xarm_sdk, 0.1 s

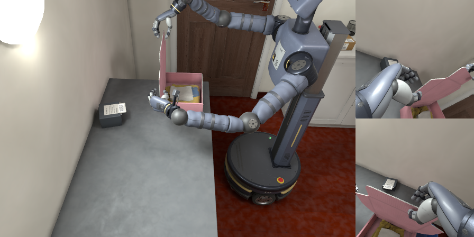R 725 -40 1181, 5 34 -94, 100 0 5, 26, tips 15 26 124, 21 67 125, 4 68 125, -13 68 122, -27 70 110. L 715 243 1038, 0 -98 -21, -100 0 0, 30, tips 15 -25 124, 21 -70 126, 4 -69 126, -12 -70 122, -28 -71 109. Base. Camera 581 1270 1879, 3 -71 -70, -100 -5 1
right.set_servo_cartesian([724.8, -40.4, 1180.9, 176.7, -19.9, 91.3])
right.set_gripper_position(234)
right.move_thumb(14.9, 26.1, 123.8)
right.move_index(20.9, 67.2, 125.1)
right.move_middle(4.0, 68.0, 125.2)
right.move_ring(-12.7, 67.6, 121.9)
right.move_little(-27.3, 70.0, 109.6)
left.set_servo_cartesian([714.8, 243.1, 1037.6, -179.6, -78.1, -90.3])
left.set_gripper_position(263)
left.move_thumb(15.2, -24.7, 124.2)
left.move_index(21.3, -69.5, 125.7)
left.move_middle(3.6, -69.3, 125.5)
left.move_ring(-12.5, -69.5, 121.6)
left.move_little(-27.8, -71.4, 109.3)
base.move(0.0, 0.0, 0.0)

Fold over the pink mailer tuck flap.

right.set_servo_cartesian([725.1, -40.3, 1168.7, 176.7, -19.9, 91.3])
right.set_gripper_position(186)
right.move_thumb(14.9, 28.2, 124.0)
right.move_index(20.9, 63.2, 125.1)
right.move_middle(4.0, 63.0, 125.2)
right.move_ring(-12.7, 62.6, 121.9)
right.move_little(-27.3, 65.0, 109.6)
left.set_servo_cartesian([714.7, 243.2, 1037.7, -179.6, -78.1, -90.3])
left.move_thumb(15.4, -25.3, 124.2)
left.move_index(21.3, -69.6, 125.7)
left.move_ring(-12.5, -69.6, 121.6)
left.move_little(-27.8, -70.8, 109.3)
